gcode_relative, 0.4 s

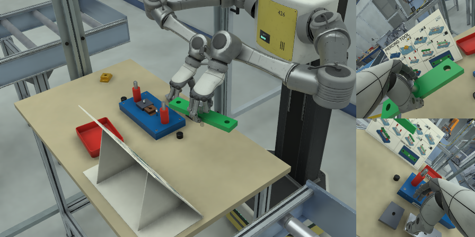R 535 -40 61, 0 0 -100, 99 11 0, 66, tips 12 9 134, 26 92 136, 7 92 136, -11 43 71. L 622 227 196, 0 0 -100, -94 -35 0, 41, tips 14 -21 134, 26 -78 135, 7 -79 135, -11 -47 60. Base. Camera 1211 1151 986, -38 -71 -59, -86 51 -5

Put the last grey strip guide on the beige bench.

T1 G91 G1 X68.3 Y-59.5 Z15.8
T2 G91 G1 X-0.1 Y-0.9 Z0.2 A0.0 B0.0 C0.0 S26.5
